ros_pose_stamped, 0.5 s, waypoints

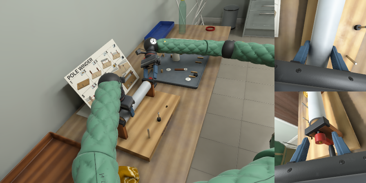R 768 101 128, -51 70 -50, 83 25 -50, 56. L 693 354 122, 7 -25 -97, -96 -27 0, 49. Base. Camera 182 702 732, 59 -50 -63, -72 -68 -13
right_pose: {position: {x: 0.7676, y: 0.1006, z: 0.1283}, orientation: {x: -0.609, y: -0.615, z: -0.083, w: 0.494}}
right_gripper: {position: 0.0562}
left_pose: {position: {x: 0.6927, y: 0.3538, z: 0.1224}, orientation: {x: 0.791, y: -0.598, z: 0.104, w: 0.080}}
left_gripper: {position: 0.0489}
base: {forward: 0.0000, left: 0.0000, turn_left: 0.000}

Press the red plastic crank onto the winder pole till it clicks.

right_pose: {position: {x: 0.7677, y: 0.1007, z: 0.1284}, orientation: {x: -0.609, y: -0.615, z: -0.083, w: 0.494}}
left_pose: {position: {x: 0.6920, y: 0.3551, z: 0.1226}, orientation: {x: 0.785, y: -0.603, z: 0.129, w: 0.049}}
left_gripper: {position: 0.0389}
